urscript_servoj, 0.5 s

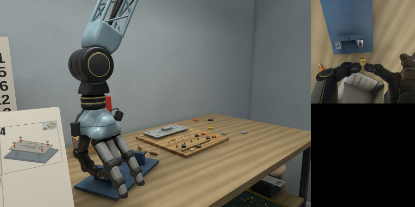R joints 11 73 28 101 -72 28 -105, 663 121 76, -1 0 -100, -99 13 1, 6, tips 0 -17 158, 30 107 170, 0 13 161, -30 107 170. Torso joints 800. Camera 296 537 349, 43 -89 -17, -90 -43 -2
servoj([0.1982, 1.2670, 0.4895, 1.7546, -1.2523, 0.4897, -1.8351])
rq_move(244)
set_thumb([0.000, -0.017, 0.158])
set_index([0.030, 0.107, 0.170])
set_middle([0.000, 0.013, 0.161])
set_ring([-0.030, 0.107, 0.170])
set_torso([0.800])

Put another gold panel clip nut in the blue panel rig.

servoj([0.2107, 1.2995, 0.4673, 1.7371, -1.2831, 0.4623, -1.8799])
rq_move(255)
set_thumb([0.000, -0.015, 0.157])
set_index([0.030, 0.108, 0.169])
set_middle([0.000, 0.011, 0.160])
set_ring([-0.030, 0.108, 0.169])
